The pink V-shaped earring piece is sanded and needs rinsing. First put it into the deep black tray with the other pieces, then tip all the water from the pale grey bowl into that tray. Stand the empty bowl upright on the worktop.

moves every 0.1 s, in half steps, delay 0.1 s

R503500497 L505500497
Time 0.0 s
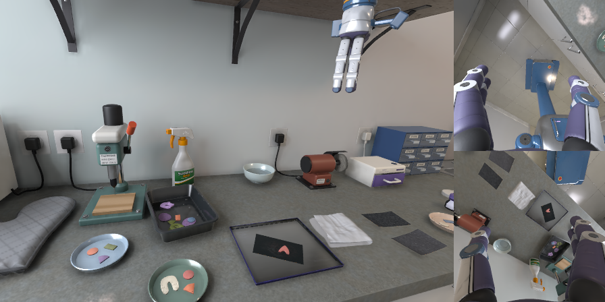C516 R568503380505600497443500418126t500425646i512574647m488574647e615473317 L442523250500600500557500582126t500575645i512426647m488426647e513467200

L503496497
hold
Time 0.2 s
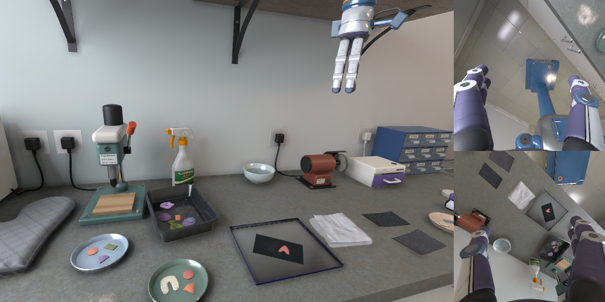C516 R568503380505600497443500418126t500425646i512574647m488574647e614473318 L443522250500600500557500582126t500575645i512426647m488426647e513467200

R506500496
L505500497
hold
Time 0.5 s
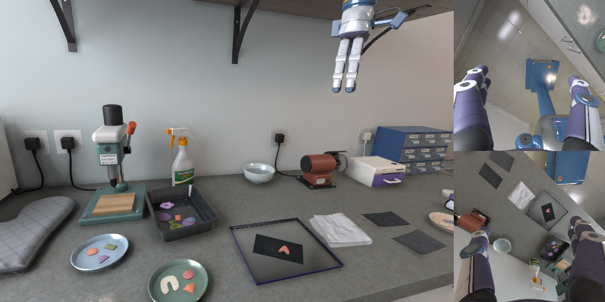C516 R568503380505600497443500418126t500425646i512574647m488574647e614473318 L442522250500600500557500582126t500575645i512426647m488426647e513467200

L505498497
hold
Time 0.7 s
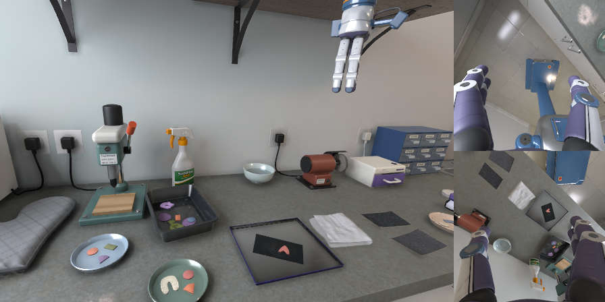C516 R568503380505600497443500418126t500425646i512574647m488574647e614473318 L443522250500600500557500582126t500575645i512426647m488426647e513467200

hold
R504502495t500501500i500499500m500499500
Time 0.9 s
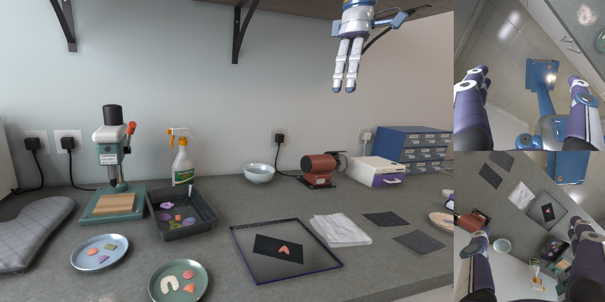C516 R568503380505600497443500418126t500425646i512574647m488574647e614473318 L443522250500600500557500582126t500575645i512426647m488426647e513467200

R497514495t500512500i500488500m500488500
R489530496
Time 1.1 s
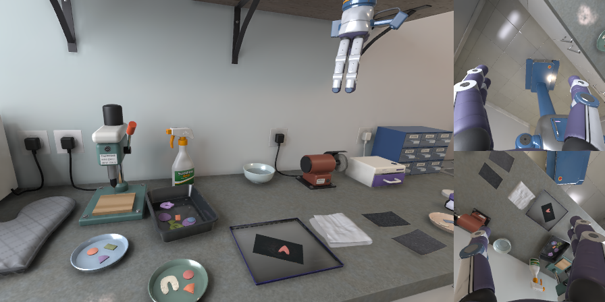C516 R568503380505600497443500418126t500426646i512573647m488573647e614473318 L443522250500600500557500582126t500575645i512426647m488426647e513467200

R477550499500498500500t500511499i500489499m500489499
R468564500499496502500t500507499i500490499m500490499
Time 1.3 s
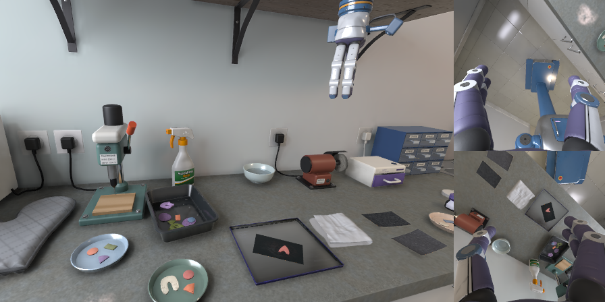C516 R565509380505600497444500417107t500437646i512561647m488561647e615474318 L443522250500600500557500582126t500575645i512426647m488426647e513467200

R463580498501494503500t500506500i500489500m500489500
R457594496501494503500t500506500i500488500m500488500
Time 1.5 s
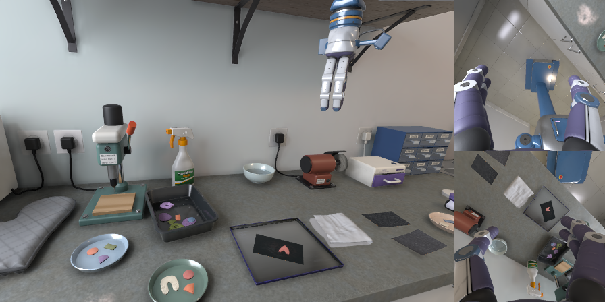C516 R561517380504600497446500416097t500441645i512555646m488555646e615474319 L443522250500600500557500582126t500575645i512426647m488426647e513467200

R456600494501494503500t500506500i500488499m500488499
R456602492501492503500t500507500i500488495m500488495
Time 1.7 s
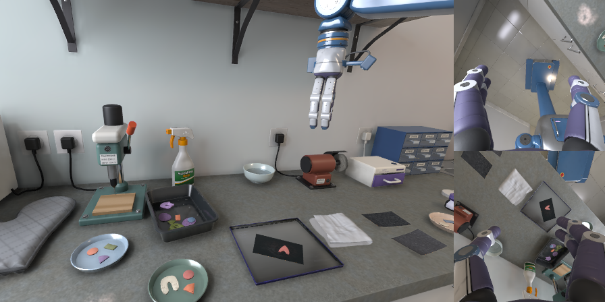C516 R555527380504600498448500415086t500445646i512548646m488548646e614475321 L443522250500600500557500582126t500575645i512426647m488426647e513467200

R459604489501492504500t500508500i500488489m500488489
R463606484501492504500t500509500i500487486m500487486
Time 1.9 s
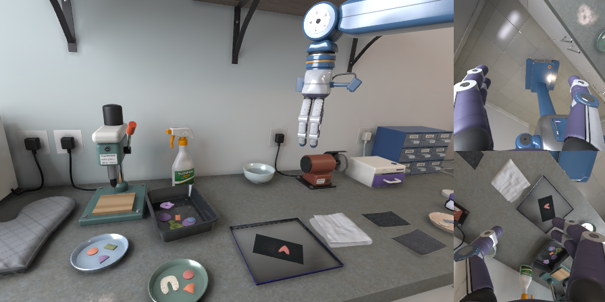C516 R551538379503600498450500413074t500449646i512539642m488539642e612476322 L443522250500600500557500582126t500575645i512426647m488426647e513467200

R468606477501492504500t500509496i500489489m500489489
R474604470501492503500t500509492i500490494m500490494
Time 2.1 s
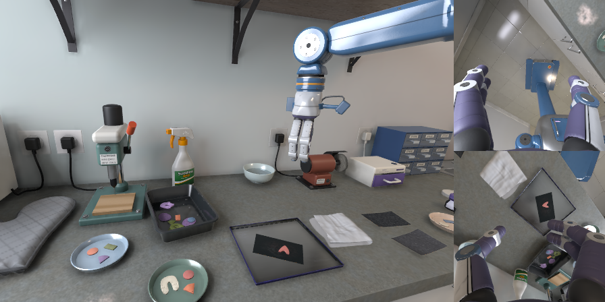C516 R546549378502600499453500412060t500454645i512531633m488531633e611478324 L443522250500600500557500582126t500575645i512426647m488426647e513467200

R483604461501492503500t500509489i500497498m500497498
R489602456501492503500t500512487i500496499m500496499
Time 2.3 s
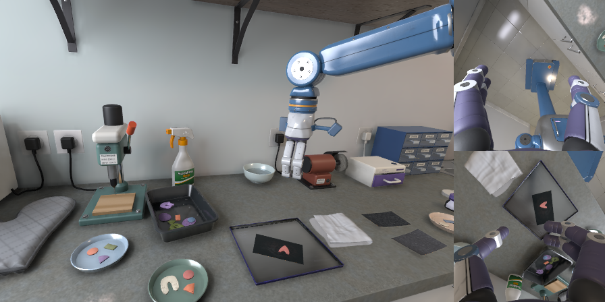C516 R544560374502600499456500410049t500461639i512527631m488527631e610479326 L443522250500600500557500582126t500575645i512426647m488426647e513467200

R493598456501492504500t500511491
R495598456499494502500t500509495i500497500m500497500
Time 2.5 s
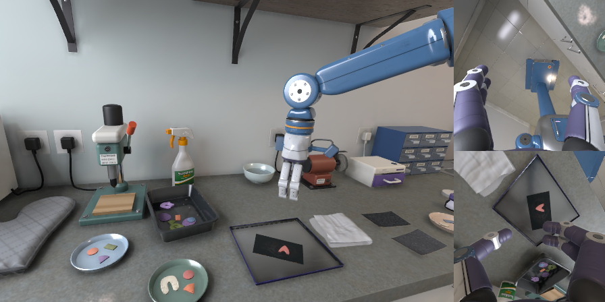C516 R542571370501600500459500409041t500469631i512526631m488526631e609480327 L443522250500600500557500582126t500575645i512426647m488426647e513467200

R498588461499496502500t500504500i500499500m500499500
R501570471499496502500t500499503i500495499m500495499
